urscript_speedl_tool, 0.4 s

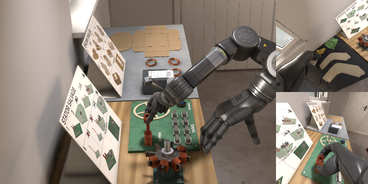R -6 814 1394, -48 88 3, 3 -1 100, 29, tips 15 25 124, 23 70 125, 6 70 125, -10 42 56, -22 41 51. L 183 579 864, 1 100 0, 100 -1 2, 96, tips 15 12 123, 21 -106 124, 4 -106 125, -13 -107 122, -28 -104 102. Base. Camera 939, -2 45 89, 100 5 0

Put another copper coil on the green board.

speedl(in_tool([-0.041, -0.001, 0.074, 0.00, 0.00, 0.00]), a=5) # right
rq_move(216) # right
set_thumb([0.000, 0.000, 0.000]) # right
set_index([0.000, 0.000, 0.000]) # right
set_middle([0.000, 0.000, 0.000]) # right
set_ring([0.000, 0.000, 0.000]) # right
set_little([0.000, 0.000, 0.000]) # right
speedl(in_tool([0.000, 0.000, 0.000, 0.00, 0.00, 0.00]), a=5) # left
rq_move(0) # left
set_thumb([0.000, 0.000, 0.000]) # left
set_index([0.000, 0.000, 0.000]) # left
set_middle([0.000, 0.000, 0.000]) # left
set_ring([0.000, 0.000, 0.000]) # left
set_little([0.000, 0.000, 0.000]) # left
set_base([0.000, 0.000, 0.000])
